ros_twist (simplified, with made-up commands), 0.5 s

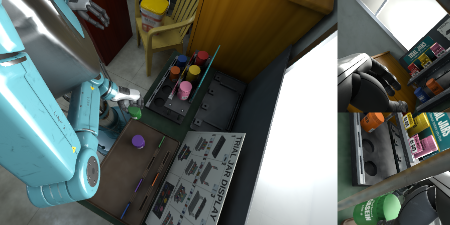R 150 -225 980, -11 -24 -96, 92 -39 0, 28, tips 15 17 124, 15 77 125, 6 45 63. L 246 141 1080, 42 -51 -75, -48 57 -67, 22, tips 15 -28 125, 21 -65 125, 4 -65 126. Base. Camera 85 -481 1578, 27 24 -93, 79 -61 7

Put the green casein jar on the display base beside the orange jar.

right_twist: {linear: {x: 0.216, y: 0.053, z: 0.002}, angular: {x: 0.00, y: -0.01, z: 0.31}}
right_gripper: {position: 0.013}
right_thumb: {thumb_x: 0.000, thumb_y: 0.000, thumb_z: 0.000}
right_index: {index_x: 0.000, index_y: 0.000, index_z: 0.000}
right_middle: {middle_x: 0.000, middle_y: 0.000, middle_z: 0.000}
left_twist: {linear: {x: 0.000, y: 0.000, z: 0.000}, angular: {x: 0.00, y: 0.00, z: 0.00}}
left_gripper: {position: 0.022}
left_thumb: {thumb_x: 0.000, thumb_y: 0.000, thumb_z: 0.000}
left_index: {index_x: 0.000, index_y: 0.000, index_z: 0.000}
left_middle: {middle_x: 0.000, middle_y: 0.000, middle_z: 0.000}
cmd_vel: {linear: {x: 0.000, y: 0.000}, angular: {z: 0.000}}
